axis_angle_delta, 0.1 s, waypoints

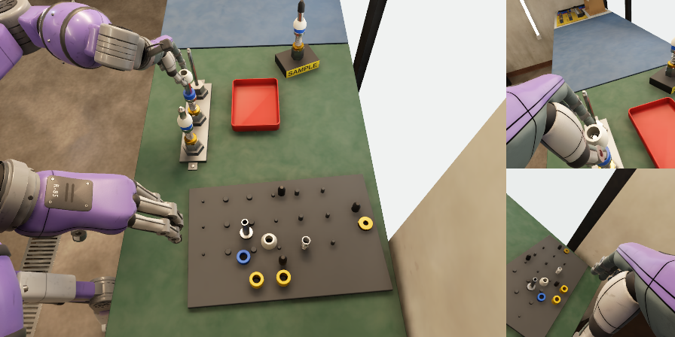R 417 -46 381, 0 0 -100, 100 0 0, 96, tips 15 -12 123, 21 106 124, 4 106 125, -13 107 122. L 485 410 184, 34 -3 -94, -10 -100 0, 18, tips 16 -22 125, 15 -68 126, 6 -44 67, -10 -41 60. Base. Camera 559 -247 806, 6 51 -86, 98 -18 -4

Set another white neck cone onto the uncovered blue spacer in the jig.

right position: 0.0 0.0 0.0; rotation: -0.51 0.82 -0.27 0.2
left position: 0.0 0.0 -3.5; gripper: 0.4; thumb: -0.1 -0.6 -0.1; index: 0.1 0.5 -0.1; middle: 0.0 0.0 0.0; ring: 0.0 0.0 0.0
base: 0.0 0.0 0.0
